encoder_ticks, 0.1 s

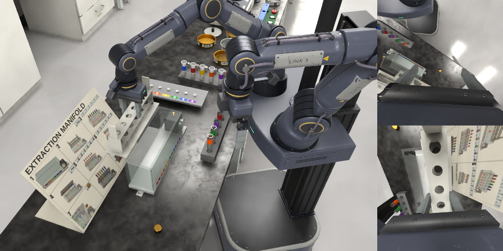R joints -27 62 -9 51 -11 76 145, 601 -2 259, 0 0 -100, 87 -50 0, 43. L joints -20 -6 -15 101 -22 87 7, 340 292 432, 0 0 -100, 0 100 0, 110. Torso joints 572. Base. Camera 577 923 1115, -13 -69 -71, -98 18 0
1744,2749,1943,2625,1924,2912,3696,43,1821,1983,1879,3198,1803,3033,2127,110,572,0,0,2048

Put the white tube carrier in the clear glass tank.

1743,2805,1945,2564,1929,2916,3702,33,1821,1982,1879,3199,1803,3033,2127,110,572,0,0,2048
